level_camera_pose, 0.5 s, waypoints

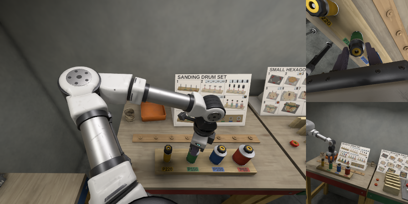R 173 503 288, -1 100 0, 45 1 89, 42. Base. Head 0 41. Camera 633, 0 66 75, 100 0 0
R543626322499600500545501589042 B500500500 E500500

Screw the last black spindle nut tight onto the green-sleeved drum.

R543626322499600499544501590002
